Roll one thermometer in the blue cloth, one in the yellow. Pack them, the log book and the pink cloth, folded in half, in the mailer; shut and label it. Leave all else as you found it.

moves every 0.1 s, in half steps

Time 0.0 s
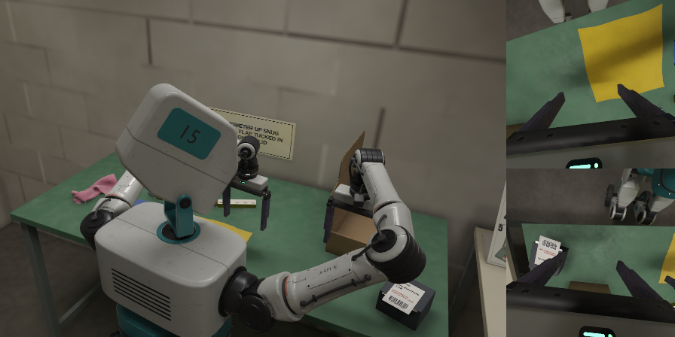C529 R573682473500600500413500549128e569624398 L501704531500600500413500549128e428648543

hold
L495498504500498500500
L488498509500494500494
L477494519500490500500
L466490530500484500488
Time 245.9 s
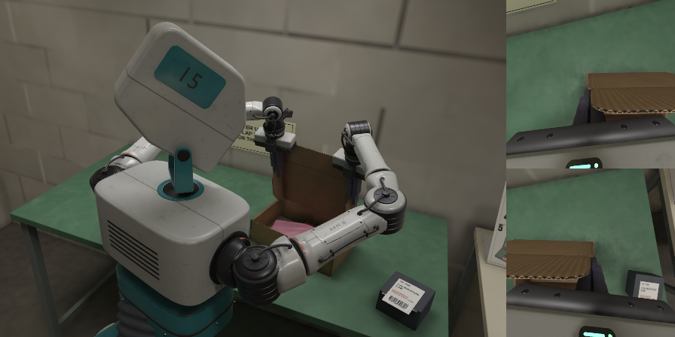C529 R585677526516596522575503434002e576626437 L528677565515596522589497454003e444625549

R493510494507500497500 L498504488507500495500
R492512490509500495500 L497506486511502494500
R491514488511498494500 L494508485512502491500
R489514489512498491500 L494510483512502491500
R489516487512500493500 L494510483512502491500
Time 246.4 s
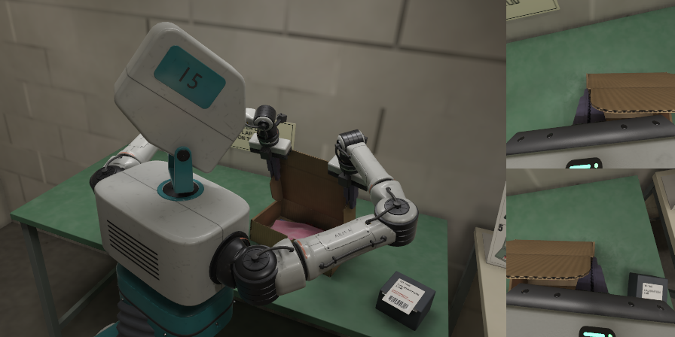C529 R583679523522592532576504435002e580628428 L527679563522592532588495454003e438625551

R489516489512500493500 L494512483512502491500
R489516487512498493500 L494512483512502491500
R491518488512498493500 L494512483512500491500
R489518489512500493500 L494514483512500491500
R491518488512500493500 L494514483512502493500
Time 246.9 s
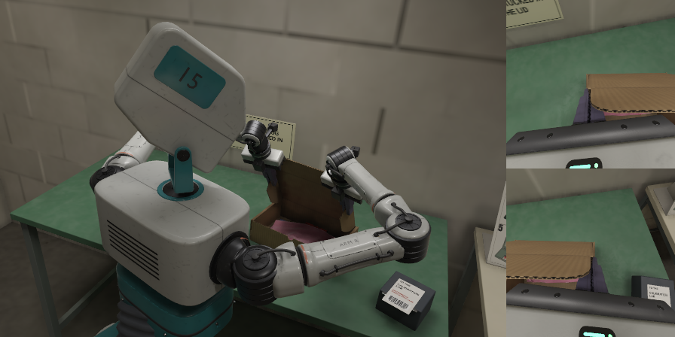C529 R581682520530585543576506435002e583630419 L524683559530585544588493453003e433626553

R489520489512498493500e506504470 L494514485512502493500
R491520488512498491500e505506474 L494516485511502494500e494502502
R491520488510498492500 L494516485510502492500e496502501
R492520490511500494500 L495516487512500491500e498502501
R490522491511500494500 L495518487512500491500
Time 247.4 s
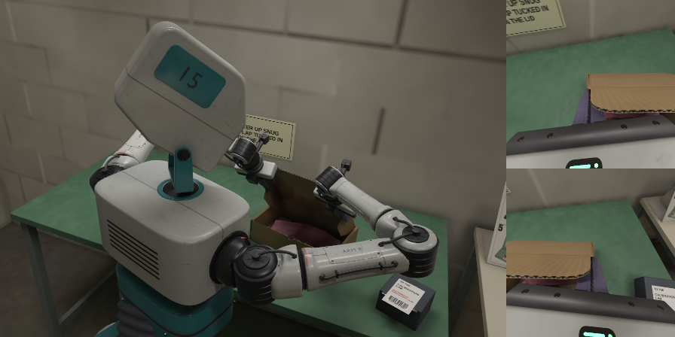C529 R579686516537575554576508436002e584633412 L522686556537576554587492452003e431627554

R492522490511498494500 L495518487511502494500
R493520492511498494500 L495516487511502494500
R493518494509500495500 L498514488509502495500
R493516494506500498500 L498512490507502495500
R494512496504498499500 L499510492
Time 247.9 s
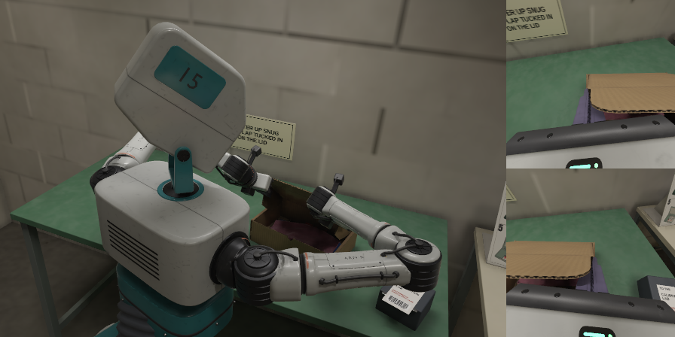C529 R577690514543566562577509437002e585638407 L521690554542566562587491451003e432630554

R495510498 L502506493502502499500
L502504495
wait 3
L500504496499502503510
L500504496499502503506
L500504496500504504512
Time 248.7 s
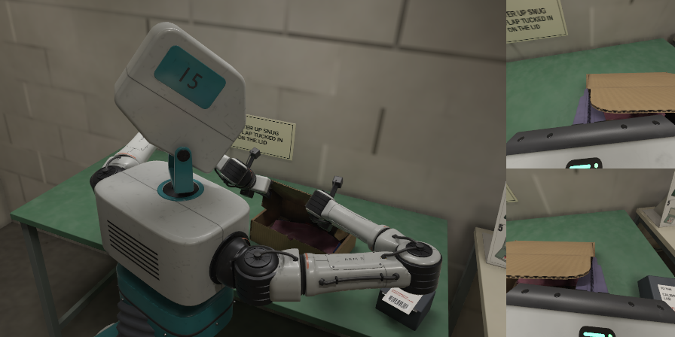C529 R577690514543565563577509437002e585639407 L520690553543565562586491451011e432630554

L499506498501504504500
L498508501504504500505
L499512503508502499500
L500514504512502498500
L500516504516504496500
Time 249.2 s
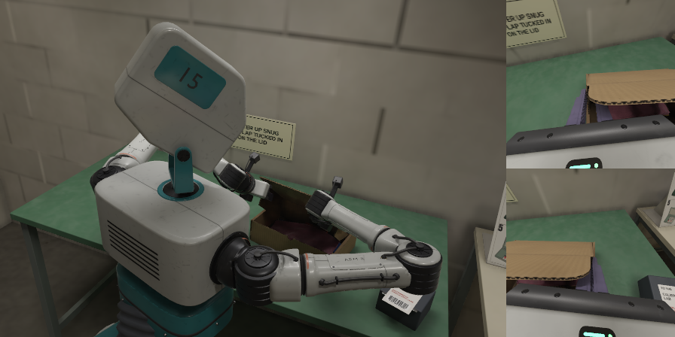C529 R577690514543565563577509437002e585639407 L520693554544562565585494448018e433632554

L500518506519504495500
L502518506521502492500
L502520506520502490500
L502520506520502490500e522520496
L502520506520502490500e529516491
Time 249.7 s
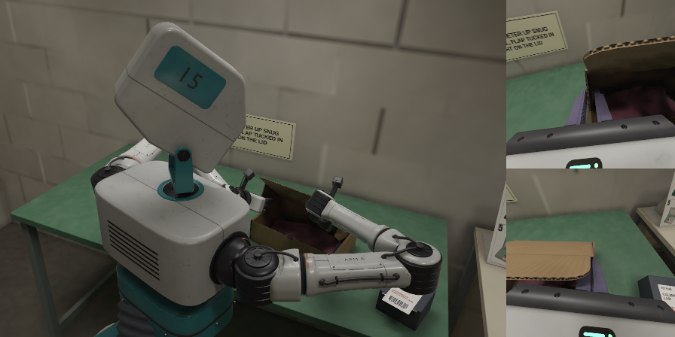C529 R577690514543565563577509437002e585639407 L521698555550545574583498445018e438637554

L503520503520502490500e543494484
L503522503517502489500e561466470
L504516505514500491500e569456461
L502512506512500493500e561466462
L500508504509500496500e540482474
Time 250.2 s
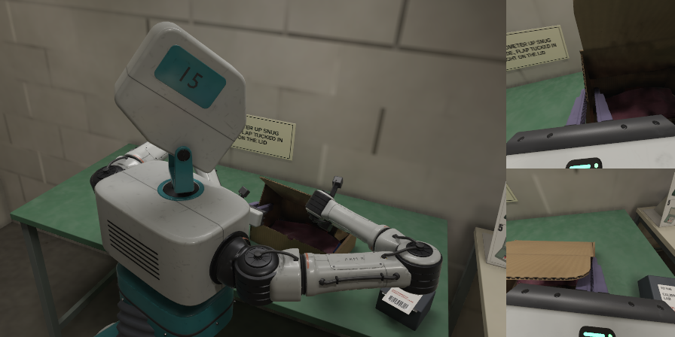C529 R577690514543565563577509437002e585639407 L522703556555528579582500443018e453631546

L499504503504498499500e520494486
L500502500502498499500e509498495
L500502500e502500499
L500500500500500500500e500498500
hold
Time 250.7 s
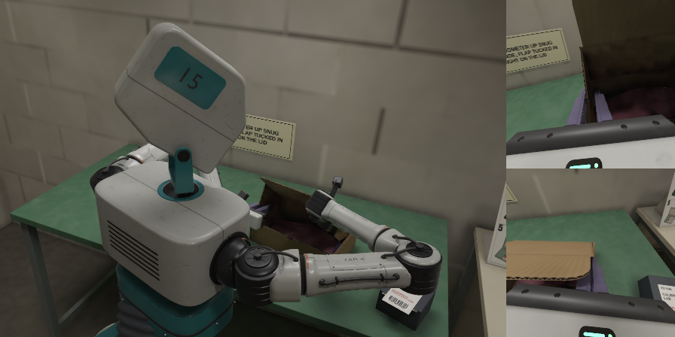C529 R577690514543565563577509437002e585639407 L522703556554526580583500444018e456630544

L500502500500500500482
hold
hold
hold
hold
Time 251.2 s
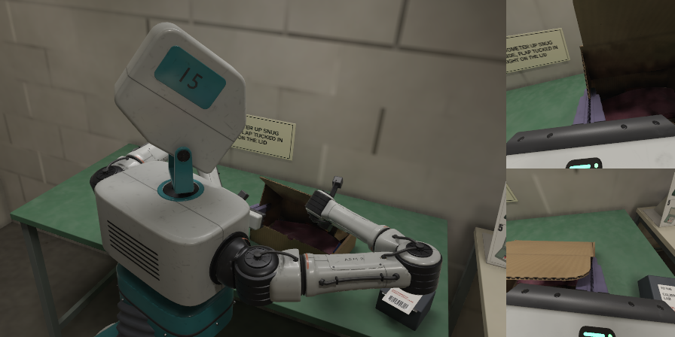C529 R577690514543565562577509437002e585639407 L521703556554526580583500444002e456631544

hold
hold
hold
R498504501499498503520
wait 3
R498502501
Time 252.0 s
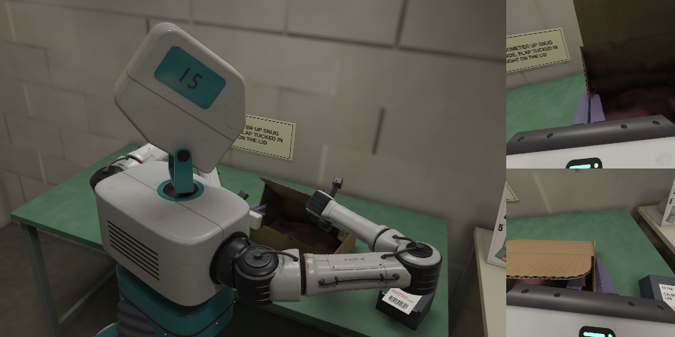C529 R577691514542566563578510438022e585639407 L521703556554526580583500444002e456630544

R500500500500500500500
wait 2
R499496496
R496492491
R494484483
R493478475
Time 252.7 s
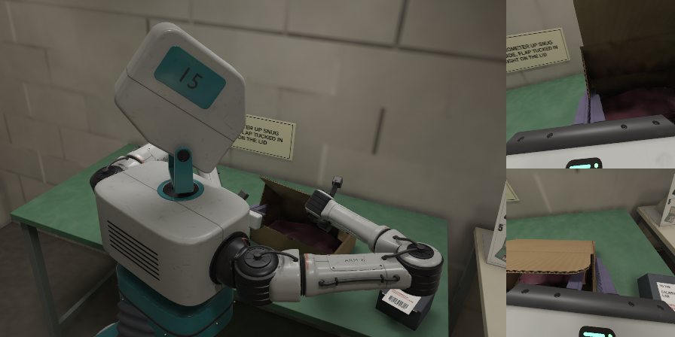C529 R576690513542566563578510438022e585638405 L521703556554526580583500444002e456630544

R494472468497498499500
R496468461497494497503
R505464457495492498500e494480445
R514466458490488497504
R521470464487482494500
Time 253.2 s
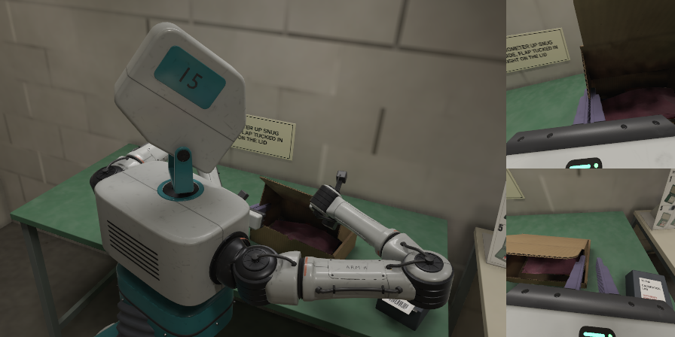C529 R576681503540567563581506441026e584635393 L521703556554526580583500444002e456630544

R524472474486478492503
R524472484485474493500
R520472497484472491504
R515472507483472489500
R512474515481470490504
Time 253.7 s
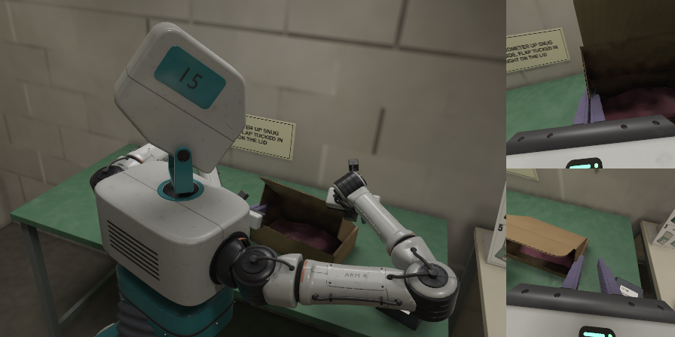C529 R582672498530573561593491464033e583633386 L521703556554526580583500444002e456630544

R511474517481470490500
R509476518482470492504
R503476520484470491500
R498480522483470489506
R490484525483470489500
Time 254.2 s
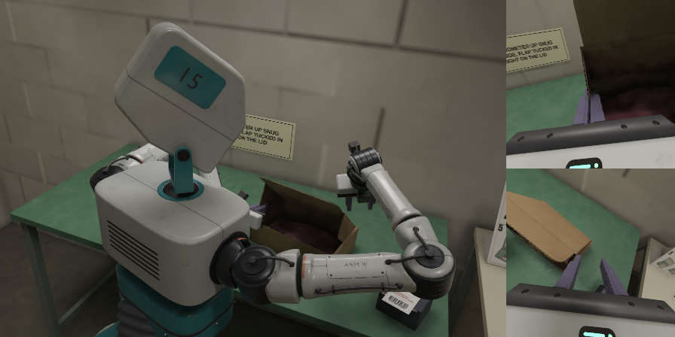C529 R583666504520581555598479495047e583628395 L521703556554526580583500444002e456630544

R485488527481470490505e498472550
R479490529481472490500e496472551
R475490531483472489506e493474554
R475492531483470489500
R475492531483470489505
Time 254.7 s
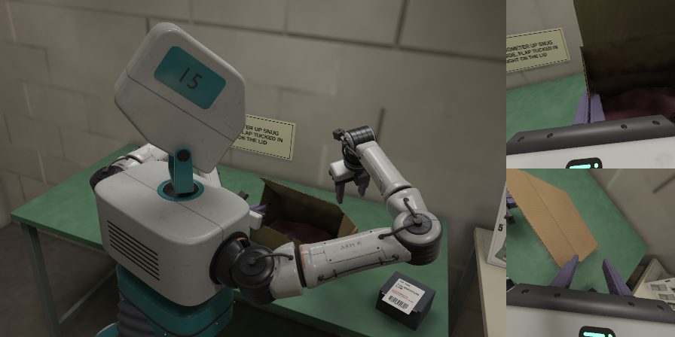C529 R577663512514588545592472526058e582621409 L521703556554526580583500444002e456631544

R475492531484470491500
R475492531484472491506
R471492530481472490500
R467492532483472489507
R462496536484472491500
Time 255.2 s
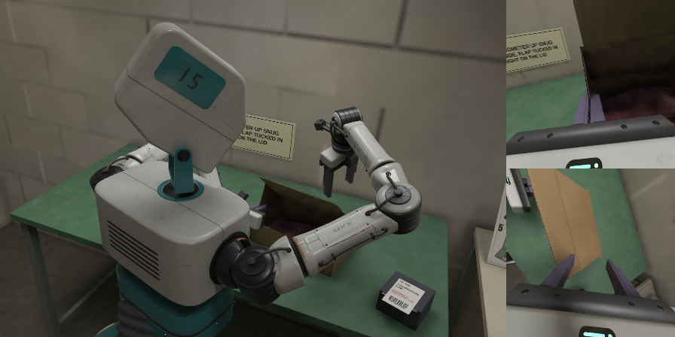C529 R569661520512594533578471555076e576616426 L521703556554526580583500444002e456631544

R458498537486474490506
R450502538486476490500
R448502537486476492505
R446506533489480493500
R449508528492484495500
